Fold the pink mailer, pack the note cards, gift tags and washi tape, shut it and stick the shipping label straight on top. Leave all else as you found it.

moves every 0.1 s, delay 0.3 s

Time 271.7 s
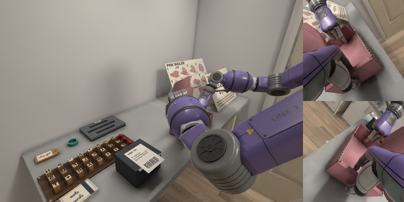C523 R566603440489598514438504422021t515522624i515572626m507543574r490541565e654555434 L536603402489599504444497417005t515471625i517445622m507455556r490457556e532555308

Lt501506499i499490502m499500517r500501505
Lt501505500i499491502r500501505
Lt500502500i499494501m499497523r500501506
Rm500501500 Lt500500501m500498520
Rm500500499 Lm500498519r500501504
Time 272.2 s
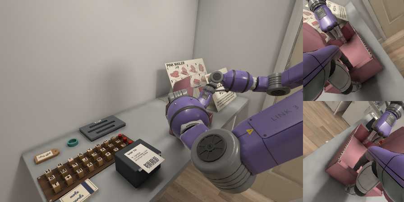C523 R566603440489598514438504422021t515522624i515573626m506543577r490540566e654555434 L536603402489599505444498417017t515477624i515434625m506456560r490458561e532555308

R499502500r500500501 Lt500499500m499496523
Rm500500498 Lm499495523
R499499501 Lm499494524
R499495502 Lm499492523
R499493503r500500499 L499518498m498491524
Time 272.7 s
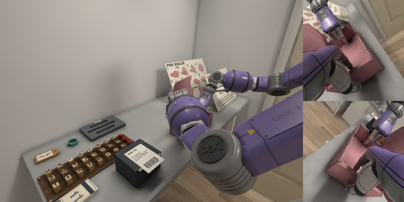C523 R566603439489598514438504422021t515521624i515572626m506543575r490540567e654555434 L536602401489599506444499417016t515476624i515431625m507458567r490460566e532555308

R499492503 L499514498
R499494503 L499509498m497491521
R499497505499500501500 L500506499498501499500m496490521
R500499506 L500504501
R501499505 L499494502500500499500m500498503
